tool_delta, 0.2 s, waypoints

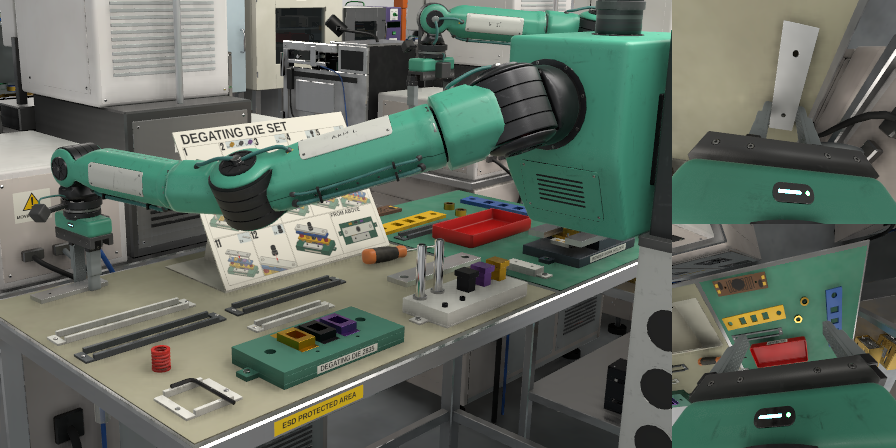R 222 278 2001, 1 100 -1, 72 0 69, 110. L -436 509 1444, 0 100 -1, -74 1 67, 36. Base. Camera 522, 0 27 96, 100 -1 0

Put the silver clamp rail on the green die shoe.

R500500500500500500500 L500500494500500500466 B500500500
